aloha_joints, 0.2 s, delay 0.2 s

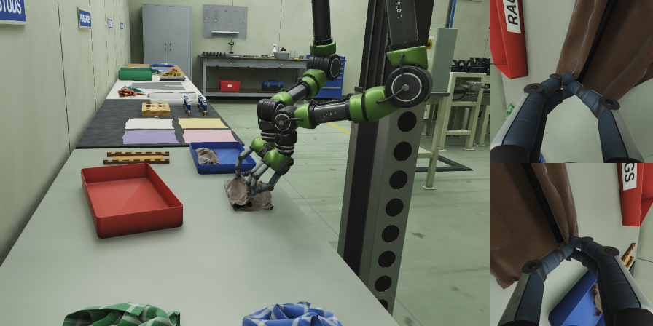R joints -37 -24 97 3 -69 47, 338 -97 868, 66 -5 -75, 73 -20 66, 0, tips 0 -5 145, 12 4 146, -12 5 146. L joints -41 -22 97 3 -71 51, 334 80 869, 64 6 -76, -74 -20 -64, 0, tips 0 3 144, 12 -5 147, -12 -1 145. Torso joints 830. Base. Camera 637 1257 1316, -22 -93 -29, -98 21 4
[-0.712, -0.386, 1.694, 0.055, -1.241, 0.888, 0.00, 0.000, 0.003, 0.144, 0.012, -0.005, 0.147, -0.012, -0.001, 0.145, -0.650, -0.414, 1.700, 0.048, -1.200, 0.822, 0.00, 0.000, -0.005, 0.145, 0.012, 0.004, 0.146, -0.012, 0.005, 0.146, 0.830, 0.000, 0.000, 0.000]

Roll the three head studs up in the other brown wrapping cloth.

[-0.816, -0.406, 1.655, -0.013, -1.153, 1.009, 0.00, 0.000, -0.018, 0.132, 0.012, 0.014, 0.137, -0.012, 0.013, 0.137, -0.736, -0.424, 1.663, -0.004, -1.133, 0.933, 0.00, 0.000, 0.016, 0.132, 0.012, -0.011, 0.138, -0.012, -0.013, 0.137, 0.830, 0.000, 0.000, 0.000]
